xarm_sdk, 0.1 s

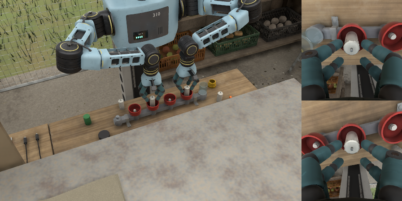R 327 -73 898, 0 0 -100, -22 -97 0, 31, tips 18 -23 131, 19 23 131, -19 24 131, -19 -24 131. L 326 93 893, 0 0 -100, -3 -100 0, 30, tips 19 23 131, 19 -23 131, -19 -23 131, -19 24 131. Base. Camera 1195 -385 1783, -67 24 -70, 36 93 -3
right.set_servo_cartesian([327.4, -72.6, 897.8, 180.0, 0.0, -12.9])
right.set_gripper_position(232)
right.move_thumb(18.5, -23.5, 130.7)
right.move_index(18.6, 23.3, 131.0)
right.move_middle(-18.6, 23.9, 130.9)
right.move_ring(-18.6, -24.0, 130.9)
left.set_servo_cartesian([326.1, 92.8, 892.8, 180.0, 0.0, -1.5])
left.set_gripper_position(229)
left.move_thumb(18.5, 23.4, 130.9)
left.move_index(18.6, -22.9, 131.0)
left.move_middle(-18.6, -23.3, 130.8)
left.move_ring(-18.6, 23.7, 131.0)
base.move(0.0, 0.0, 0.0)

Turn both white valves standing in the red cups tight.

right.set_servo_cartesian([328.8, -84.6, 898.4, 180.0, 0.1, 24.1])
right.move_thumb(18.5, -23.3, 130.7)
right.move_index(18.6, 23.1, 130.9)
right.move_middle(-18.6, 23.6, 130.9)
right.move_ring(-18.6, -24.4, 130.6)
left.set_servo_cartesian([329.7, 80.9, 892.4, 180.0, 0.0, 36.0])
left.move_thumb(18.5, 23.6, 130.9)
left.move_index(18.6, -23.2, 131.1)
left.move_middle(-18.6, -23.7, 130.8)
left.move_ring(-18.6, 24.0, 131.0)
base.move(0.1, 0.0, 0.0)
